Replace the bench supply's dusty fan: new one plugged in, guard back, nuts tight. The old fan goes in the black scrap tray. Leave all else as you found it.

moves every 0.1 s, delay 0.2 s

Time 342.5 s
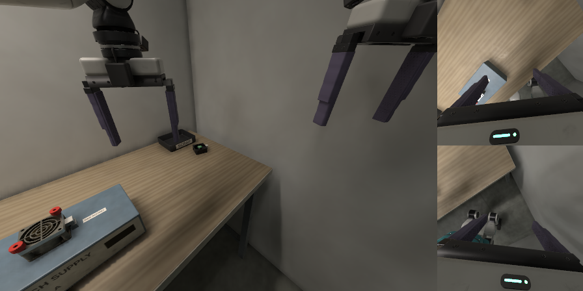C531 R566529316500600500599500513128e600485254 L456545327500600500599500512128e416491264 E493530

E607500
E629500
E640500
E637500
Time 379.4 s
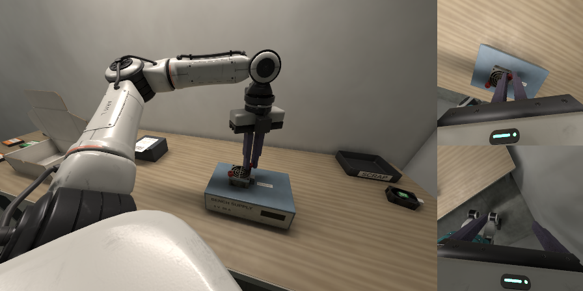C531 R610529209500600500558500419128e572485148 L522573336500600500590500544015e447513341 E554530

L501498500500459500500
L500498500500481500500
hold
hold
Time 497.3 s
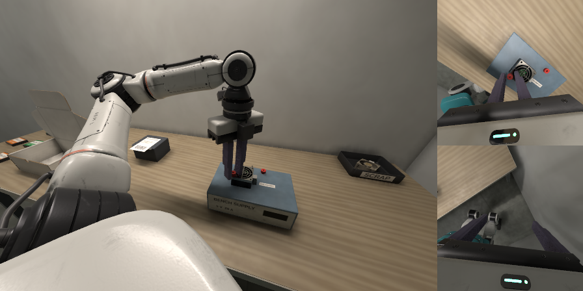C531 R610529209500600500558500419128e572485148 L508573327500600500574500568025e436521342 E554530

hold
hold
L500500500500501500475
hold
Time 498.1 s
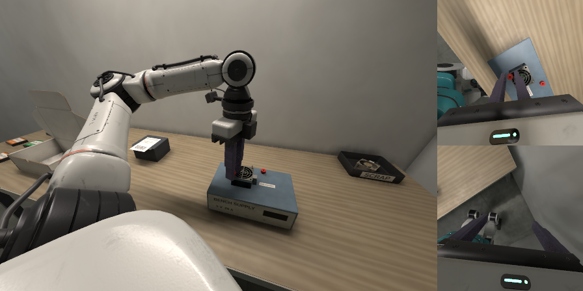C531 R610529209500600500558500419128e572485148 L508573327500600500560500580015e436521342 E554530

L500500500500503500500
L500500500500522500500
L500500500500542500500e500501500
L500500500500550500500
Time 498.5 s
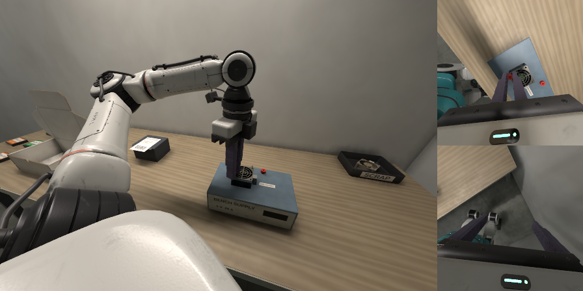C531 R610529209500600500558500419128e572485148 L508573327500600500565500576015e436521342 E554530

L500500500500551500500
L500500500500551500500
L500500500500551500500e500501501
L500500500500551500500
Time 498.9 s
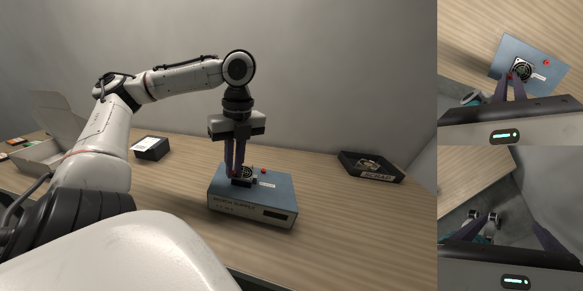C531 R610529209500600500558500419128e572485148 L508573327500600500599500510015e436522342 E554530

L500500500500552500500
L500500500500552500500
L500500500500551500500e500501500
L500500500500551500500
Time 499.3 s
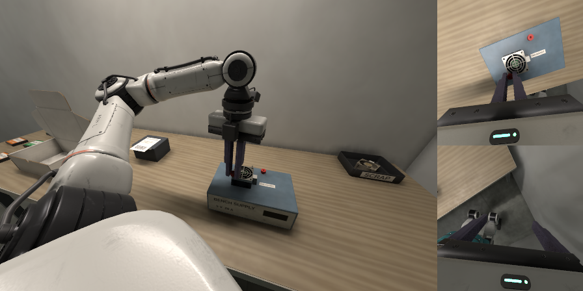C531 R610529209500600500558500419128e572485148 L508573327500600500577500436015e437524343 E554530

L501500500500551500500
L501500500500551500500
L501500500500552500500e500501501
L500500500500552500500
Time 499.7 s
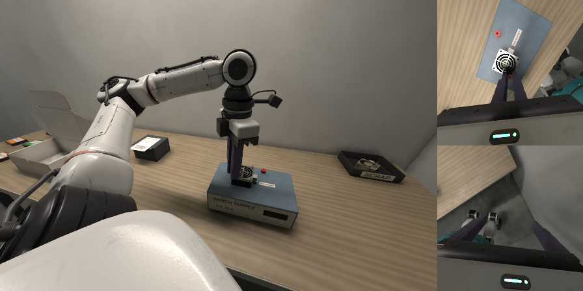C531 R610528209500600500558500419128e572485148 L508573327499600500509500400015e438525343 E554530

L500500500500551500500
L501500499500551500500
L501500499500552500500e500502501
L500500499500552500500
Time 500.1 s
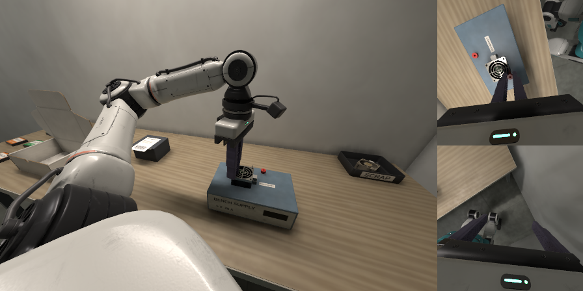C531 R610529209500600500558500419128e572485148 L508573328499600500436500423015e438526344 E554530

L500500499500551500500e500501500
L500500499500552500500
L500500499500552500500
L500500499500552500500e501500500
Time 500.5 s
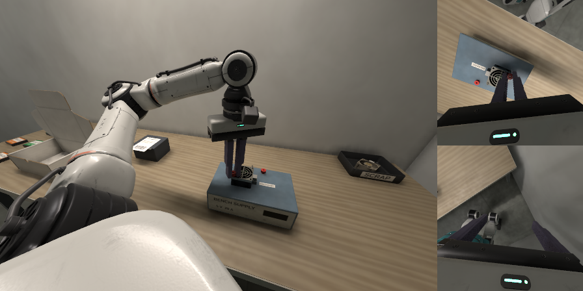C531 R610529209500600500558500419128e572485148 L508573328500600501400500492015e438527344 E554530

L500500500500549500500
L500500500500530500500
hold
L501500500500502500500
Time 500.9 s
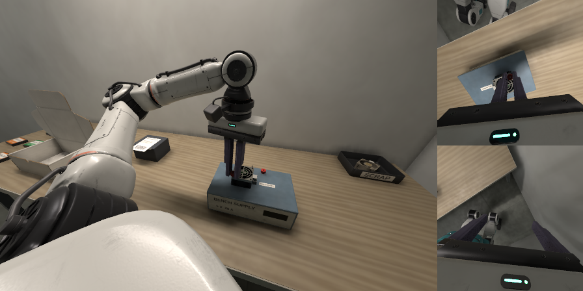C531 R610529209500600500558500419128e572485148 L508573327500600500420500560014e438528344 E554530

hold
L501500500500505500500
L500500500500524500500
L500500500500540500500
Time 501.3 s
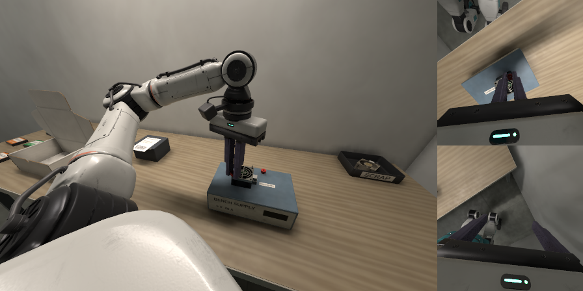C531 R610529209500600500558500419128e572485148 L508573327500600500422500563014e438528344 E554530

L501500500500530500500
hold
hold
hold
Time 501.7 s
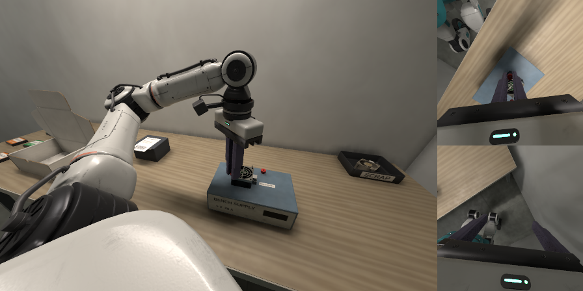C531 R610529209500600500558500419128e572485148 L508573327500600500453500588014e439529345 E554530

L500500500500501500516
hold
hold
hold
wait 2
